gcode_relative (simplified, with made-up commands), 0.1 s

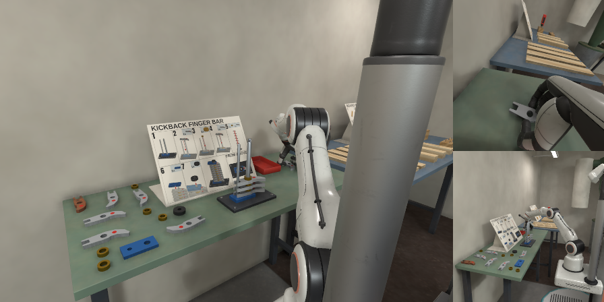R 666 -552 -2, 34 -4 -94, -25 -97 -5, 18, tips 24 37 154, 25 91 155, 9 61 105, -14 57 94, -30 55 84. Base. Camera -156 380 451, 79 -53 -30, -55 -84 2

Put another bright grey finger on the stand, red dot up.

G91 G1 X0.0 Y0.0 Z0.0 A0.0 B0.0 C0.0 S0.0
M100 (thumb) 1.0 6.5 -2.6
M100 (index) 1.6 -6.4 -2.7
M100 (middle) 0.0 0.0 -1.7
M100 (ring) 0.0 0.0 -1.6
M100 (little) 0.1 0.5 -1.6
